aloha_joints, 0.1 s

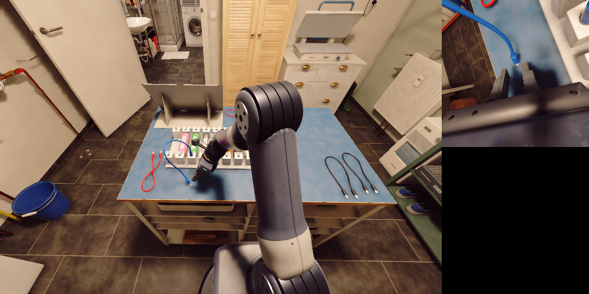R joints -21 42 95 47 51 87, 426 274 61, -17 55 -82, 96 -9 -26, 25. Torso joints 517. Base. Camera 21 156 692, 68 1 -74, 2 -100 0
[-0.359, 0.738, 1.655, 0.822, 0.895, 1.524, 0.23, 0.517, 0.000, 0.000, 0.000]

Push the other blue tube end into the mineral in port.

[-0.369, 0.755, 1.644, 0.812, 0.896, 1.535, 0.23, 0.517, 0.000, 0.000, 0.000]
